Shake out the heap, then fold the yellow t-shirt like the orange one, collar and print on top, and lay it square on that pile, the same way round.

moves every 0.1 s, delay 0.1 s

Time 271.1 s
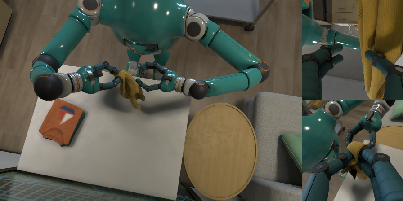C577 R467674314569561538531522408000t500495644i512504648m488501647e392693329 L488702325409522535465500406043t500533646i512473646m488473647e608712331

R499500498512511507500m500475484 L519497489
R499500498512511507500 L518498489
R499500499512510506500 L518498488500502499500
R499500499512510506500 L516498488500504499500
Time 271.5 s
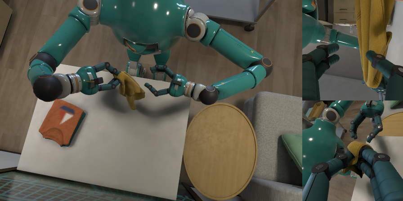C577 R466674313569562538513540409000t500495644i512504648m488501647e390691330 L496701320409522536463500407049t500534645i512468647m488467647e611711335

R499500498512511506500 L514499486500506499500
R499500498512511506500 L513499484500507499500
R499500499512510506500 L513498482500508499500
R499500499512510506500 L512498480499508499500
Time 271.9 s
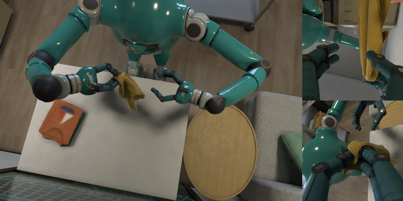C577 R466674313569562537495556417000t500495644i512504648m488500647e389689331 L503700314413523543456500410049t500534645i512467647m488467647e609713332

R499499499512510506500 L510499478499507499500
R499500499512511506500 L509499478500507499500
R500500499512511506500 L508500478500507499500
R499500499512510507500 L506500480499506499500
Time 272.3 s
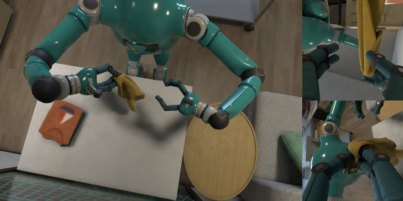C577 R465674312569561537477568430000t500496644i512505648m488500647e388688332 L508700305418524552446500416049t500534645i512467647m488467647e602715325

R499500498512510507500 L505499483499505499500
R499500499512510506500 L503500488500503499500
R499499499512510506500 L502500492500502500500
R499499499512510506500
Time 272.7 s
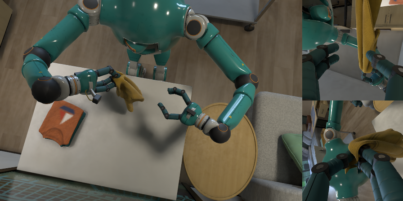C577 R465674312569562538461576448000t500496644i512505648m488500647e387686333 L510700298423526558440500420049t500534645i512467647m488467647e596716319

R499500499512511506500 L500500499
R499500499512511506500
R499500499512510506500
R500500499512510506500
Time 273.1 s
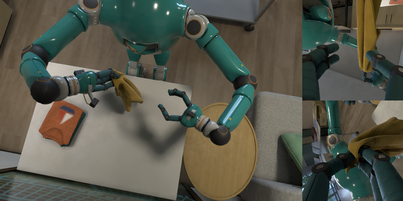C577 R465674311569562538447579469000t500496644i512505648m488500647e386684334 L510700297423526559439500421049t500534645i512467647m488467647e595716318

R500500498512511507500
R499499499512511507500
R499500499512510506500
R499500499512510506500e497494505
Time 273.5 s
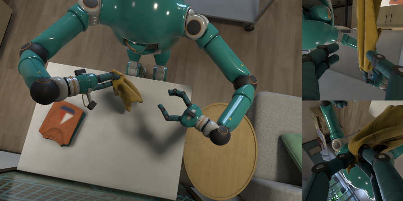C577 R464674311569562538436576493000t500496644i512505648m488500647e386682335 L510699297423526559439500421049t500534645i512467647m488467647e595716318

R499500498512511506500
R499499499512511506500
R499501499512510506500
R499500499510508505500
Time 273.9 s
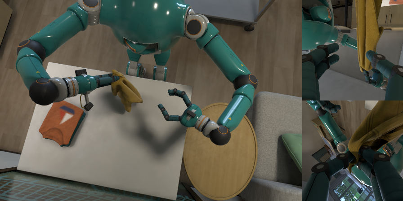C577 R464674310569562538430569516000t500496644i512505648m488500647e385680337 L510700297423526559439500421049t500534645i512467647m488467647e595716318

R499499499508507504500
R500499500506505503500
R500500500504503502500
hold
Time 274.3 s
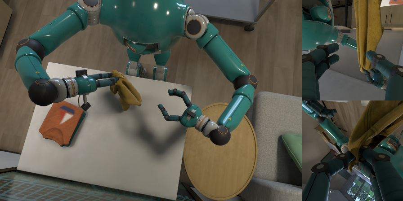C577 R464674310569561538428562532000t500496643i512505648m488500647e384678337 L510700297423526559439500421049t500534645i512467647m488467647e595716318

hold
hold
R500500500500501500500
hold
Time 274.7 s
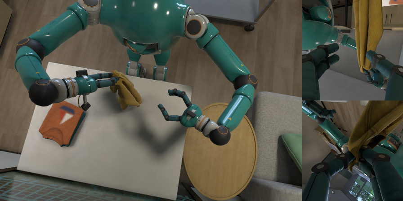C577 R464674310569561538428560534000t500496643i512505648m488500647e385678337 L510700297423526559439500421049t500534645i512467647m488467647e595716318

hold
hold
hold
hold
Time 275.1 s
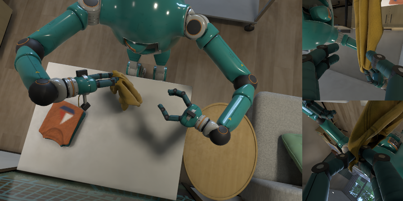C577 R464674310569561537428560534000t500496643i512505648m488500647e384678338 L510700297423526559439500421049t500534645i512467647m488467647e595716318

hold
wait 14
R499500499500501500500
R499500499499502501500 L500500499
R498500498498505501500 L500500499500498500500
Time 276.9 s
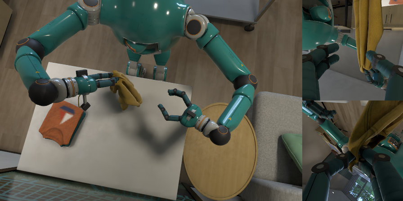C577 R464674310570561537428560534000t500496643i512505648m488500647e384678338 L510700297423526559439500421049t500534645i512467647m488467647e595716318

R498499498498507502500 L501500499500497500500
R497499497498509502500 L501500500500497500500
R497499497497510502500 L501500499500497500500
R496499496496511502500 L501500499500496500500
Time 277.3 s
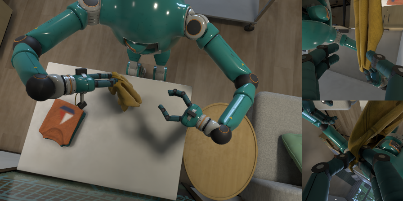C577 R463674309571564529430560539000t500496643i512505648m488501647e381677340 L511700297421526556442500419049t500534645i512467647m488467647e596716319

R496499496496511503500 L501500499500496500500
R496499496497511503500 L501500499500496500500
R497500496497511502500 L501499499500496500500
R496500495496512502500 L501499499500496500500
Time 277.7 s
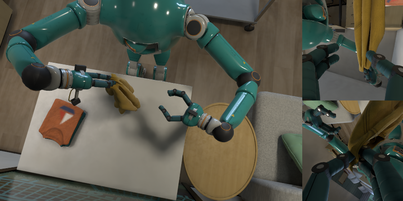C577 R461674307572568514434559547000t500497643i512505648m488501647e377675345 L511700296418526552447500415049t500534645i512467647m488467647e599715321

R496499496496512502500 L500500499500496500500
R496498496496511502500 L500501499500496500500
R497499496496511503500 L501500499500496500500
R497500496497511503500 L501500499500496500500
